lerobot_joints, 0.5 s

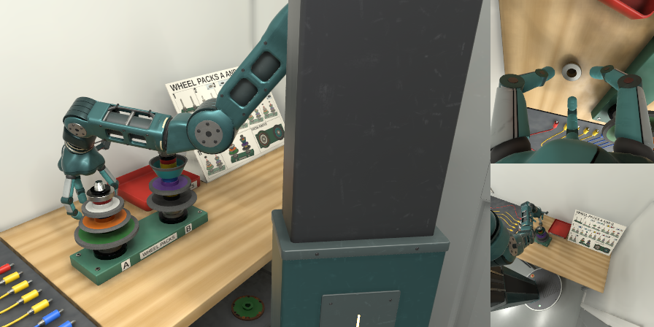R joints -77 32 67 -27 -68 -137, 244 504 55, 0 0 -100, -80 -60 0, 64, tips 0 -40 152, 35 20 152, -35 20 152. Torso joints 767. Base. Camera -628 197 541, 91 -6 -41, -7 -100 -1
{"j1.pos": -76.9, "j2.pos": 31.6, "j3.pos": 67.3, "j4.pos": -26.6, "j5.pos": -68.2, "j6.pos": -136.6, "grip.pos": 44, "thumb_x.pos": 0.0, "thumb_y.pos": -40.4, "thumb_z.pos": 152.0, "index_x.pos": 35.0, "index_y.pos": 20.2, "index_z.pos": 152.1, "middle_x.pos": -35.1, "middle_y.pos": 20.3, "middle_z.pos": 152.0, "t1.pos": 767.1, "forward.pos": 0.0, "left.pos": 0.0, "turn_left.pos": 0.0}

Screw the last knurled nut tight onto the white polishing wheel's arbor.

{"j1.pos": -76.7, "j2.pos": 32.1, "j3.pos": 61.1, "j4.pos": -27.7, "j5.pos": -63.1, "j6.pos": -134.0, "grip.pos": 35, "thumb_x.pos": 0.0, "thumb_y.pos": -33.6, "thumb_z.pos": 152.0, "index_x.pos": 28.7, "index_y.pos": 16.9, "index_z.pos": 152.1, "middle_x.pos": -28.8, "middle_y.pos": 16.9, "middle_z.pos": 152.0, "t1.pos": 767.1, "forward.pos": 0.0, "left.pos": 0.0, "turn_left.pos": 0.0}
